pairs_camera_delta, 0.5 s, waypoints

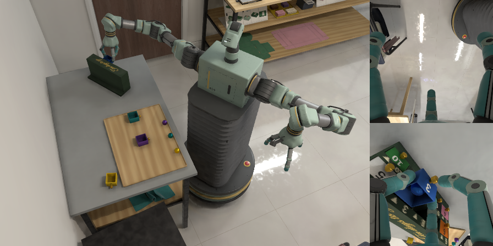R -462 -415 2045, -12 73 67, 99 16 -1, 44, tips 0 -37 147, 18 10 144, -28 18 147. L 421 121 1381, -1 62 79, -83 -45 34, 142, tips 0 82 147, 71 -41 147, -71 -41 147. Base. Camera 1467, 1 -62 -79

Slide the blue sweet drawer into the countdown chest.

R: position x=-10 y=+11 z=-9 rotation rx=-2.6 ry=-1.6 rz=+1.2 grip=-16 thumb thumb_x=+0 thumb_y=+8 thumb_z=-2 index index_x=+1 index_y=+1 index_z=+0 middle middle_x=+7 middle_y=-10 middle_z=-3 | L: position x=+1 y=+0 z=+0 rotation rx=+0.0 ry=-0.1 rz=+0.1 | base forward=+0 left=+0 turn_left=+0.0
